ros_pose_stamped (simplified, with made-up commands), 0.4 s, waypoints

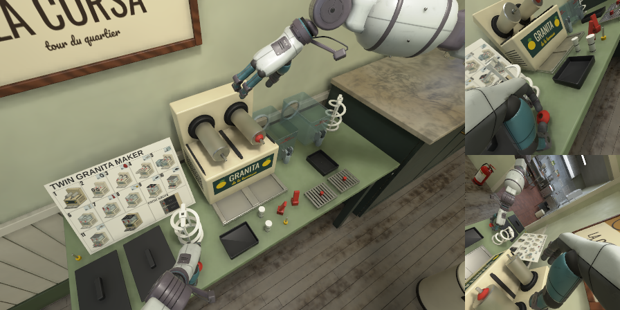R 810 -66 486, 45 9 -89, -5 100 8, 82, tips 21 7 153, 30 109 154, 6 109 154. L 598 296 19, 3 -1 -100, -87 50 -3, 14, tips 24 -33 134, 26 -81 135, 8 -54 80. Base. Camera 325 286 869, 58 -31 -75, -50 -86 -2
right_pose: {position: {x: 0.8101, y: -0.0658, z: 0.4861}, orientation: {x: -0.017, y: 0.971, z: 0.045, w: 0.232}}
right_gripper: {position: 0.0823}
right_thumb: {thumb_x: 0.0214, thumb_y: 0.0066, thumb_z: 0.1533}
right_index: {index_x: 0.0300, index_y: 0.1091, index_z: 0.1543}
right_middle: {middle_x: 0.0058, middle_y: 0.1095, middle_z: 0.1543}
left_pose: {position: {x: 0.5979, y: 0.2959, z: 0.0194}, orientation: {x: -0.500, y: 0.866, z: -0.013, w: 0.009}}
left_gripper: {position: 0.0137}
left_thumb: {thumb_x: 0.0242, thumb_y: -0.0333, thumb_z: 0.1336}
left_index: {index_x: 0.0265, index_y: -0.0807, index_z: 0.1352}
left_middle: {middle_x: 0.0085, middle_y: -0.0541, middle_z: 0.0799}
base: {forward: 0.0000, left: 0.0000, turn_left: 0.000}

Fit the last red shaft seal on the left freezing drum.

right_pose: {position: {x: 0.8100, y: -0.0658, z: 0.4860}, orientation: {x: -0.017, y: 0.972, z: 0.044, w: 0.232}}
right_gripper: {position: 0.0825}
right_thumb: {thumb_x: 0.0216, thumb_y: 0.0067, thumb_z: 0.1533}
right_index: {index_x: 0.0300, index_y: 0.1092, index_z: 0.1543}
right_middle: {middle_x: 0.0059, middle_y: 0.1090, middle_z: 0.1543}
left_pose: {position: {x: 0.5982, y: 0.2963, z: 0.0314}, orientation: {x: -0.500, y: 0.866, z: -0.013, w: 0.009}}
left_gripper: {position: 0.0000}
left_thumb: {thumb_x: 0.0249, thumb_y: -0.0372, thumb_z: 0.1317}
left_index: {index_x: 0.0273, index_y: -0.0756, index_z: 0.1331}
left_middle: {middle_x: 0.0084, middle_y: -0.0554, middle_z: 0.0787}
base: {forward: 0.0002, left: 0.0000, turn_left: 0.000}
